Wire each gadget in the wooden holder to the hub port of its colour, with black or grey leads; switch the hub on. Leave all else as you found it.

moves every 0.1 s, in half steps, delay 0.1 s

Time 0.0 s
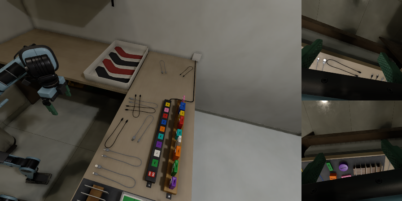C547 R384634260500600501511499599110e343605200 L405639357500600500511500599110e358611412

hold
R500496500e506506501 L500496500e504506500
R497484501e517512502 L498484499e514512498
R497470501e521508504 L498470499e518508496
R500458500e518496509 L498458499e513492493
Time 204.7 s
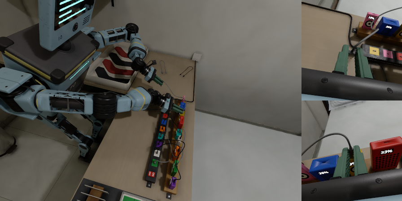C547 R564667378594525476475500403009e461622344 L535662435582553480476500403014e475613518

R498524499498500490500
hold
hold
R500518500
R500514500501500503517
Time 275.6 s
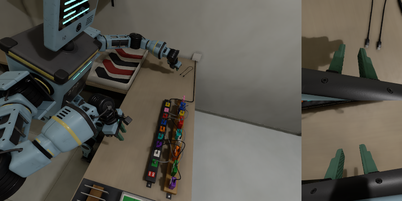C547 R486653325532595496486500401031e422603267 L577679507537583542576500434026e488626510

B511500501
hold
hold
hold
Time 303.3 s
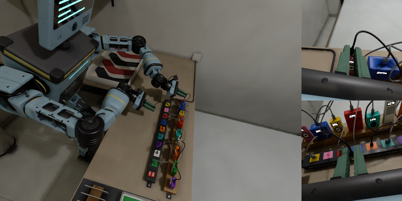C547 R521662376587544478476500403009e454624314 L573664410592536484475522406009e489621484

L490504488504500493500
L494504486507500499500
L496504487507500499500
L495506488
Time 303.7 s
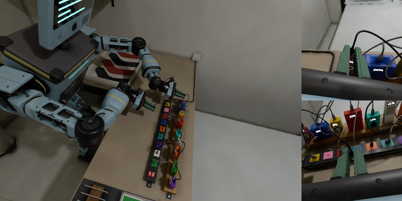C547 R521662376587544478476500403009e454624314 L572663408594531486477527406009e490621482

L496506494491502504500
L497506496478504509500
L499510502473502509500e495506522
L499512506473502509500
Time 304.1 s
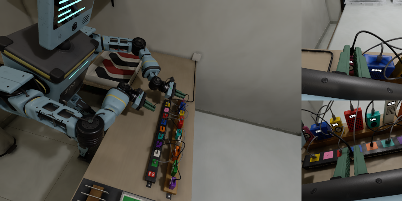C547 R521662376587544478476500403009e454624314 L572663408593532483476517404009e489622484

L502516510480502508500
L503520513485500508500
L502524510490500511500
L500528504497502514500
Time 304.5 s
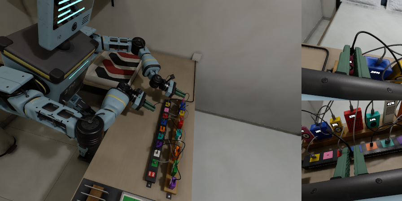C547 R521662376587544478476500403009e454624314 L572664411592532478476503403009e488624488

L500532500502502519500
L500534500504500520500
L500534500504500515500
hold
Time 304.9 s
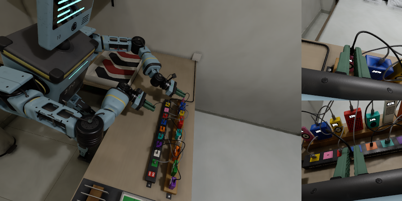C547 R521662376587544478476500403009e454624314 L573665411589538477475500403009e488622488

L497528501499500497500
L496528500496500485500
L496526500495502479500
L496526500494502481500
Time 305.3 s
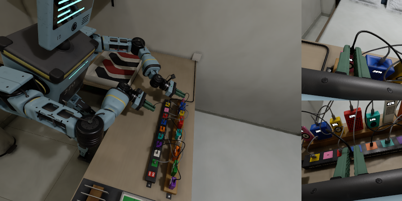C547 R521662376587544478476500403009e454624314 L572665411593529477476501403009e487628489

L498526499498500490500
L498524499502500501500
hold
hold
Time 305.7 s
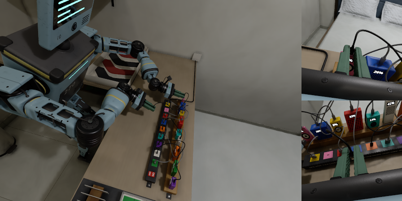C547 R521662376587544478476500403009e454624314 L572665411595519476476500403009e487631489

L498520499
L500514500501500503517
L500508500
L500500500502500501500
L496498503
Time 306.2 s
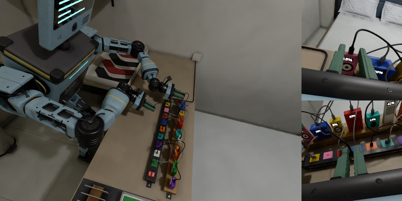C547 R521662376587544478476500403009e454624314 L572666411595519476476501403026e487631489

L492496503500500500500
L479490507
L463486511
L451482522e490484538
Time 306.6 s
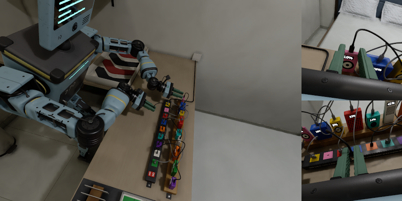C547 R521662376587544478476500403009e454624314 L567664413595519476476501403026e486630493

L441480533
L432478546501500503500
R501504503 L427480555502500505500
R503506508 L432482560505500516500
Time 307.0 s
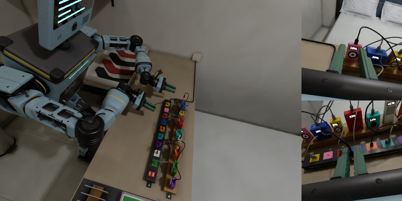C547 R521662376587544478476500403009e454624315 L552659422595521476476501403026e481626506

R503510513 L435486563508502529500
R505514516 L435488566512504542500e457440572
R508516520 L435494568515504550500
R509520522 L433494567517504555500
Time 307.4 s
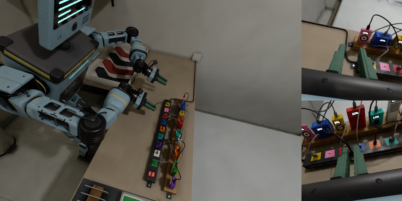C547 R522665379587544478476500403009e455626318 L538656436585548477473502404026e472615521

R511522528 L432494569517504555500
R514526534 L430492568517504555500
R515532541 L427492569516504557500
R516534544 L431490566517504555500
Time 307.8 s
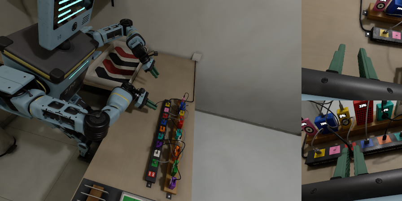C547 R525671387587544478476500403009e457630326 L522655451557580483469502405026e461608531

R517534542 L435488562515504550500
R512526533 L450488546510504538500
R507516521 L468492529507502526500
R504508511 L484496514504500513500
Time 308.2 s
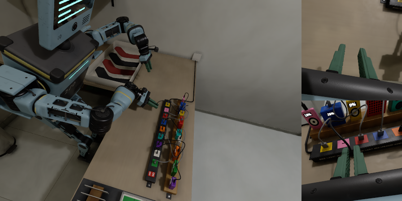C547 R528676394587544478476500403009e457634335 L511653461532594489466500406026e457606534

L496498503502500505500
L500500500
hold
hold
hold
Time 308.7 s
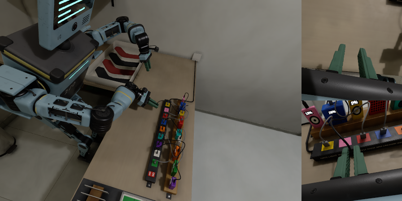C547 R528677395587544478476500403009e457634335 L510653462529595490466500406026e457606534

R514502503505500498500
R531506505513500497500
R549510509521500497500
R562512511526500497500
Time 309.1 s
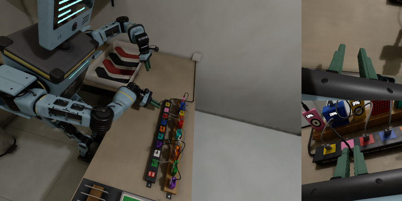C547 R535678396588545482475510404009e457636336 L510653462529595490466500406026e457606534

R557512506520500496500
R542512501513500497500
R525510499
R513506500
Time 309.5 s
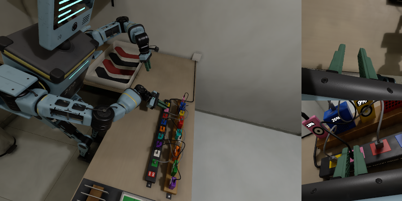C547 R544681396588545487475520405009e457638339 L511653462529595490466500406026e457606534

R508506497
R508510497
R508510497
R505508498e501496503
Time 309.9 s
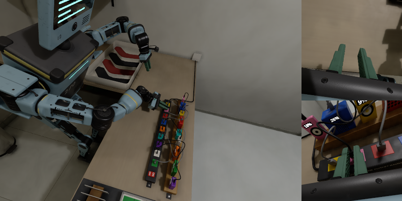C547 R546682396588545487476520405009e457639340 L510653462529595490466500406026e457606534

R505508498 Le497492501
R506508496
R509508496
R509508496
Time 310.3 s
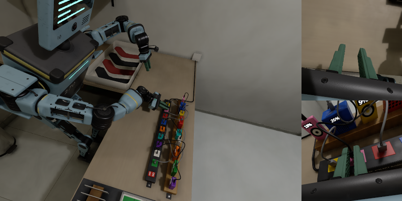C547 R547682396588545487476520405010e457639341 L510653462530595490466500406026e457605534

R505506494499500497500
R501506489498502495500
R498508486498502495500
R496506487497502496500
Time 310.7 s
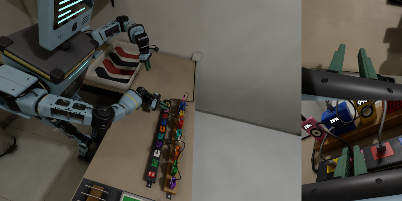C547 R546682395590542487476520405009e457639340 L510653462529595490466500406026e457605534

R497506492488502501500
R499508497478502504500
R498508499474502507500
R500510500475502510500
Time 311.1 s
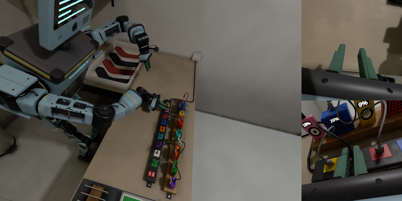C547 R546682395589540481476508403009e457638343 L510653462529595490466500406026e457605534

R500516500485500512500
R500524500496500512500
R500530500504500515500
R500534500504500518500
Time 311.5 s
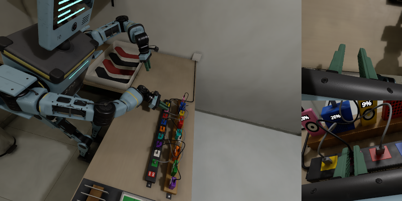C547 R546684395587545478475501403009e457638346 L510653462530595490466500406026e457605534

R499530502
hold
R497528501499500497500
R497528501496500487500
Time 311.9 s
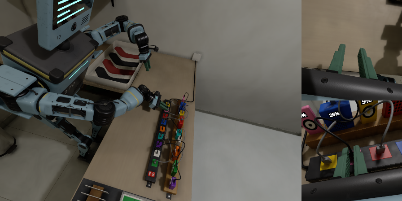C547 R546684395587544478475500403009e457638347 L510653462530595490466500406026e457605534

R497528501495500479500
R497528501496500482500
R497528501497500492500
hold
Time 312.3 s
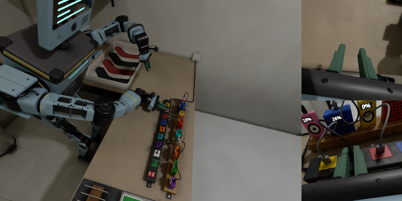C547 R546684395593528476475500403010e456641348 L510653462530595490466500406026e457605534

hold
R497522501502498505500
R497516501501500503517
R498510499
